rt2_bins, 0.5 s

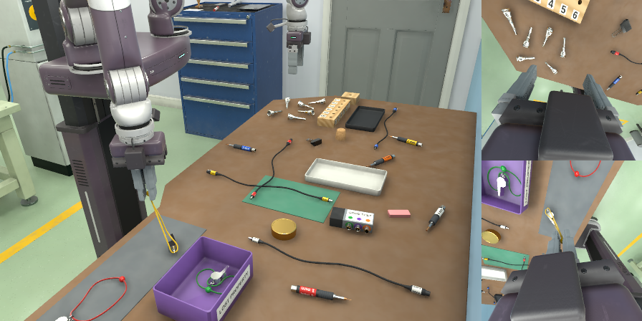R 292 -404 149, 0 1 -100, -94 -35 0, 10. L 427 379 199, 0 0 -100, 0 -100 0, 94. Base. Camera 706 -974 577, -31 82 -48, 94 32 -5

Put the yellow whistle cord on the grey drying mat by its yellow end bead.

0 118 70 101 128 128 128 255 128 128 128 128 128 128 0 128 128 128
